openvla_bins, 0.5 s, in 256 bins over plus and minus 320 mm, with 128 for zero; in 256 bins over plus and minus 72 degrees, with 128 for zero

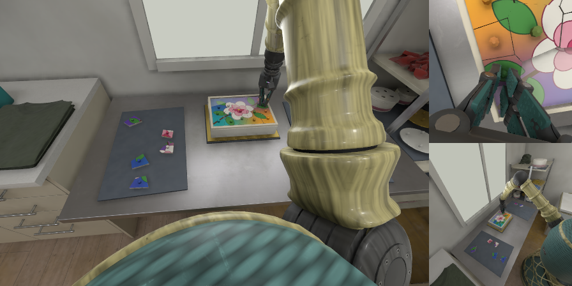R 244 -207 893, 1 64 77, -91 -31 27, 12. Base. Head -32 50. Camera 1430, 0 -64 -77

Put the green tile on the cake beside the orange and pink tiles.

128 128 128 128 128 128 61 128 128 128 128 128
